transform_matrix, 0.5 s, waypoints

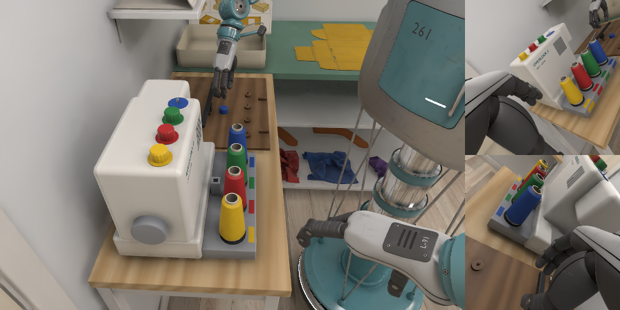R 391 -390 145, 1 0 -100, 72 70 0, 41, tips 15 19 124, 21 74 125, 4 75 125. L 496 237 254, -4 -27 -96, -52 83 -21, 96, tips 15 12 123, 21 -106 124, 4 -106 125. Base. Camera 722 368 624, -31 -68 -66, -91 42 0
right matrix: -0.699 0.715 0.008 0.391 0.715 0.699 -0.002 -0.390 -0.007 0.004 -1.000 0.145; gripper: 0.041; thumb: 0.015 0.019 0.124; index: 0.021 0.074 0.125; middle: 0.004 0.075 0.125
left matrix: -0.852 -0.523 -0.037 0.496 -0.495 0.827 -0.267 0.237 0.170 -0.209 -0.963 0.254; gripper: 0.096; thumb: 0.015 0.012 0.123; index: 0.021 -0.106 0.124; middle: 0.004 -0.106 0.125
base: 0.000 0.000 0.000

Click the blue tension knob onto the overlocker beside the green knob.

right matrix: -0.787 0.617 0.006 0.364 0.617 0.787 0.002 -0.472 -0.004 0.006 -1.000 0.058; index: 0.021 0.073 0.125; middle: 0.004 0.073 0.125
left matrix: -0.852 -0.522 -0.037 0.497 -0.495 0.827 -0.266 0.237 0.170 -0.208 -0.963 0.254
